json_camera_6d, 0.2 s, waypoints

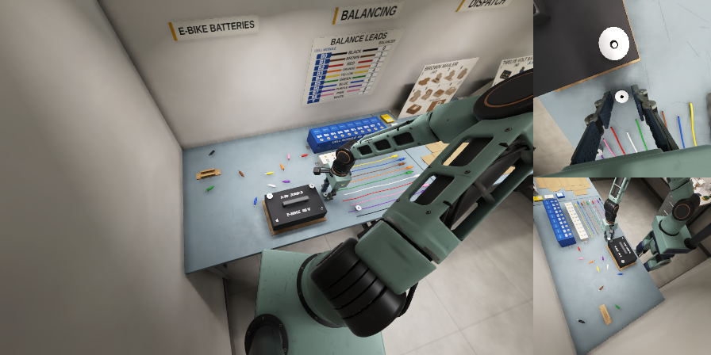R 274 73 828, 0 56 83, -18 -82 55, 39. Base. Camera 753, 0 -56 -83
{"arm": {"position": [0.274, 0.073, 0.828], "rotation": [-0.984, 0.148, -0.100, -0.179, -0.817, 0.549], "gripper": 0.039}, "base": [0.000, 0.000, 0.000]}

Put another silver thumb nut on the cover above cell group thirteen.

{"arm": {"position": [0.274, 0.074, 0.828], "rotation": [-0.984, 0.149, -0.099, -0.179, -0.817, 0.548], "gripper": 0.038}, "base": [0.000, 0.000, 0.000]}
